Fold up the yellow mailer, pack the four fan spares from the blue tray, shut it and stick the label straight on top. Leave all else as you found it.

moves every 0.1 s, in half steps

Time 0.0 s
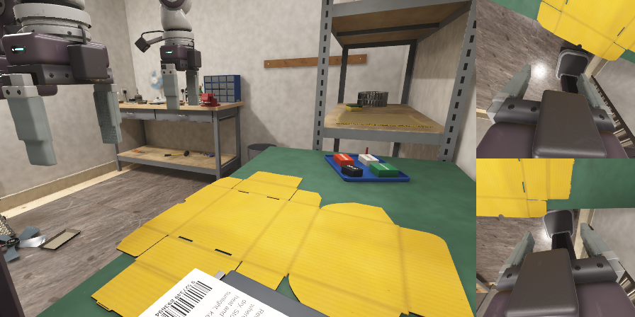C517 R449521329501600500473500404094e409407321 L466514404500600500472500404094e426400404

R498498500 L498498500
R498504500 L498504500
R498518500e502520500 L498516500e502520500
R497534497e500536500 L499534498e500536500
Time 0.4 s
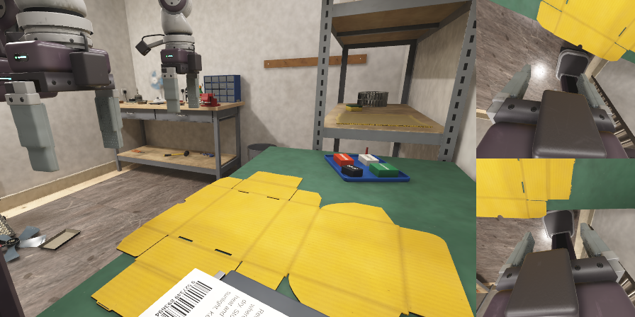C517 R449524329501600500473500404094e409409322 L466517404500600500472500404094e427402404

R497546497e502546499 L497546497e502546499
R498548500e504548501 L498548500e504546499
R498546500e504548501 L498546500e504546501
R498540500e500542500 L496538499e500542500
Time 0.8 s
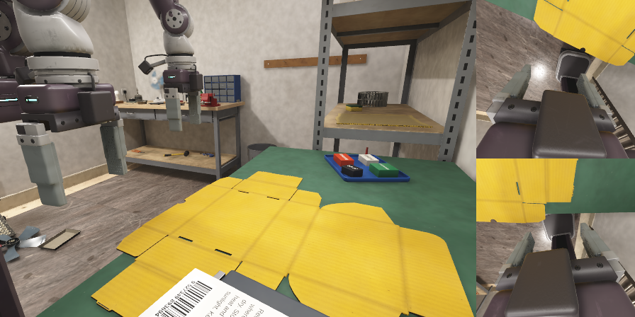C517 R449535329501600500473500404094e410419322 L467528404500600500472500404094e428412404

R498528500e494534499 L496526499e492534498
Le492520500
hold
hold
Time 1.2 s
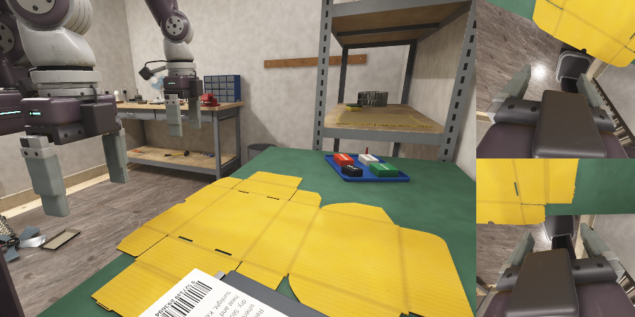C517 R449537329501600500473500404094e409423321 L466530404500600500472500404094e426416404

hold
hold
B500501500
B500506498
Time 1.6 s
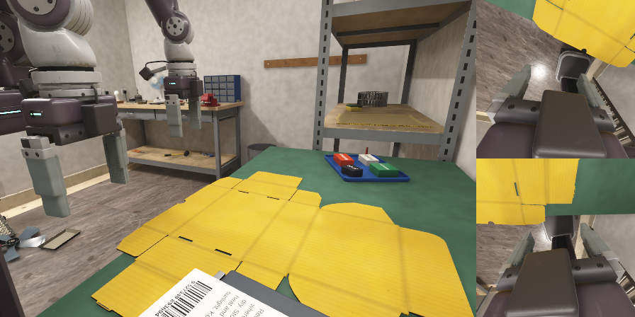C517 R449537329501600500473500404094e409423322 L467530404500600500472500404094e426416404

R496498499 B499515496
B498525493
B497536490
B497544487
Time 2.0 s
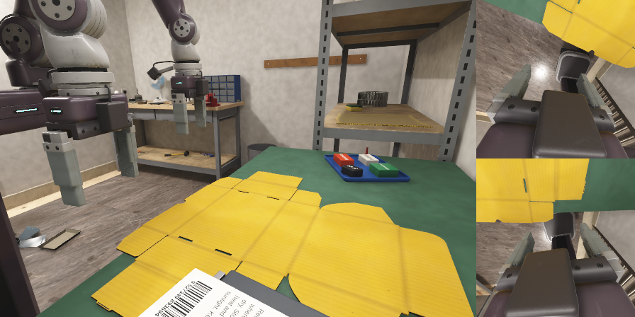C517 R450537338501600500471501404094e410423330 L470530413500600500470501405094e429416412

B497552485
B496558484
B496563483
B496566482
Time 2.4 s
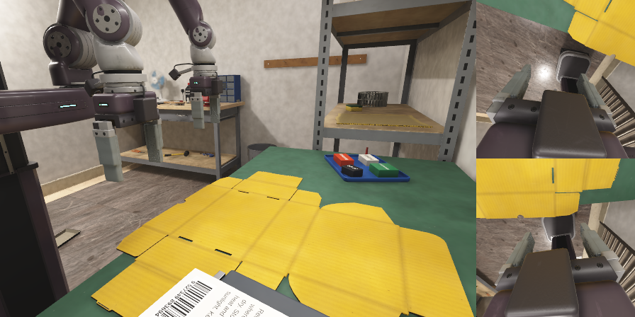C517 R455537358501600500466500406094e414423351 L478530432500600500465500406094e437416432

B496568481
B496567481
B496566481
B496563482
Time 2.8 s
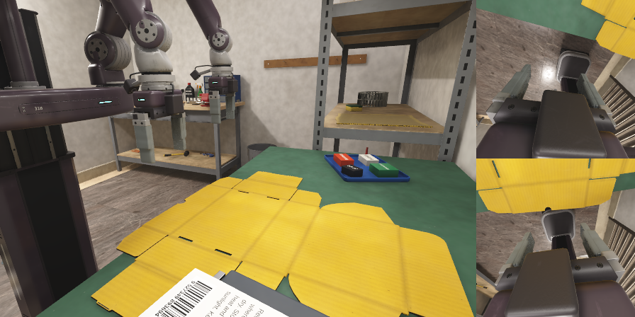C517 R461537381501600500461500408094e419423375 L488530453500600500460500408094e447416455

B496558484
B497552486
B497544488
B497536489
